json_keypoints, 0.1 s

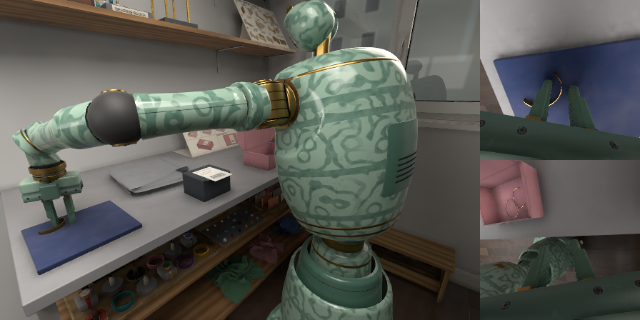R 375 -382 188, 14 41 -90, 26 -89 -36, 30. L 392 681 24, 1 -1 -100, -17 -99 0, 24. Base. Camera -297 627 338, 76 -58 -30, -61 -79 -2
{"right": {"points": [357.4, -431.5, 296.0, 368.0, -359.7, 197.1, 381.3, -404.8, 178.7]}, "left": {"points": [390.3, 681.4, 144.1, 388.3, 658.8, 24.2, 395.7, 702.6, 24.0]}, "base": [0.0, 0.0, 0.000]}

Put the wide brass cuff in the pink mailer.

{"right": {"points": [357.5, -431.5, 295.9, 368.1, -359.8, 197.0, 381.4, -404.8, 178.6]}, "left": {"points": [390.3, 681.5, 143.5, 388.4, 658.7, 23.6, 395.8, 702.5, 23.4]}, "base": [0.0, 0.1, 0.000]}
